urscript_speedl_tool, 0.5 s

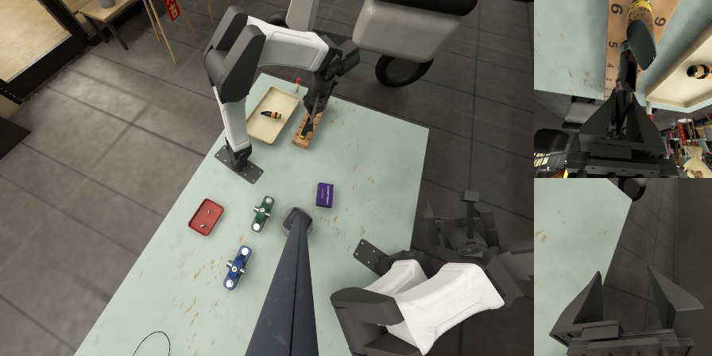R 509 495 119, 43 58 69, 79 -61 2, 75. L 172 537 476, 17 91 37, -90 0 43, 22. Camera 619, 0 93 36, 100 0 0

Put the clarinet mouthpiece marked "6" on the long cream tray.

speedl(in_tool([0.000, 0.000, 0.000, 0.00, 0.00, 0.00]), a=5) # right
rq_move(0) # right
speedl(in_tool([-0.070, 0.022, -0.127, 0.02, 0.00, 0.04]), a=5) # left
rq_move(191) # left
